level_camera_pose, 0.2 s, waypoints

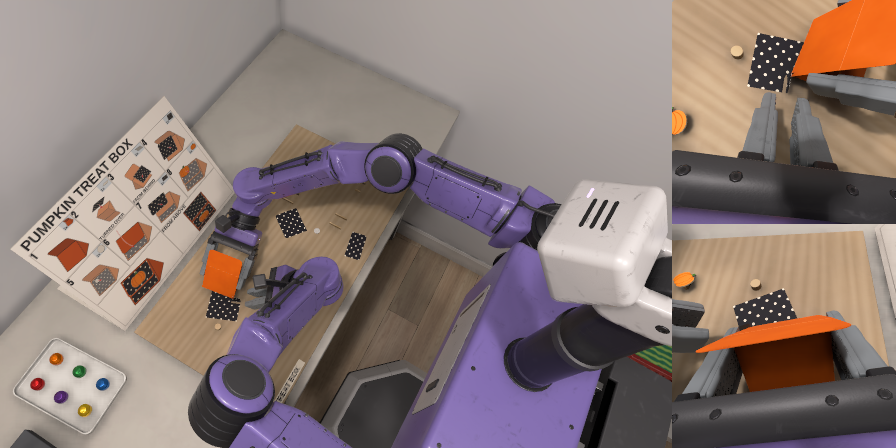R -173 1021 393, -31 58 -75, -94 -6 34, 77. L -100 1018 341, -67 74 7, 10 0 99, 18. Base. Camera 1074, 7 88 46, 100 -8 0
R457755348469558425406494534077 L475755335433574507510500599018 B500500500

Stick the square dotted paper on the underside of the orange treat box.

R457755348469558425406494534071 L474755335
